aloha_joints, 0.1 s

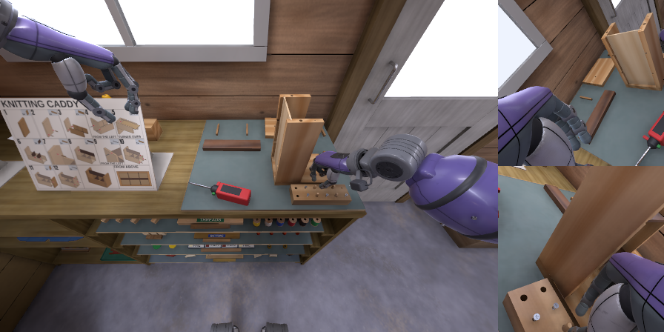R joints 54 64 -40 121 56 -59 17, 463 -215 79, 1 0 -100, 86 50 0, 8, tips 15 30 125, 15 63 125, 6 44 74, -10 40 66. L joints 102 71 -45 118 95 -85 12, 442 242 335, 0 0 -100, -82 58 0, 24, tips 15 -27 124, 24 -66 125, 7 -67 125, -10 -40 66. Torso joints 440. Base. Head 0 49. Camera 161 0 500, 66 0 -75, 0 -100 0
[1.785, 1.240, -0.790, 2.062, 1.654, -1.476, 0.206, 0.25, 0.015, -0.027, 0.124, 0.024, -0.066, 0.125, 0.007, -0.067, 0.125, -0.010, -0.040, 0.066, 0.941, 1.114, -0.693, 2.109, 0.979, -1.031, 0.295, 0.09, 0.015, 0.030, 0.125, 0.015, 0.063, 0.125, 0.006, 0.044, 0.074, -0.010, 0.040, 0.066, 0.440, 0.000, 0.000, 0.000, 0.000, 0.855]

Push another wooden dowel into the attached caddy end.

[1.785, 1.240, -0.790, 2.062, 1.654, -1.476, 0.207, 0.25, 0.015, -0.028, 0.124, 0.024, -0.066, 0.125, 0.007, -0.067, 0.125, -0.010, -0.040, 0.066, 0.938, 1.113, -0.695, 2.106, 0.975, -1.027, 0.295, 0.08, 0.014, 0.030, 0.124, 0.015, 0.064, 0.125, 0.006, 0.043, 0.075, -0.010, 0.040, 0.066, 0.440, 0.000, 0.000, 0.000, -0.002, 0.852]
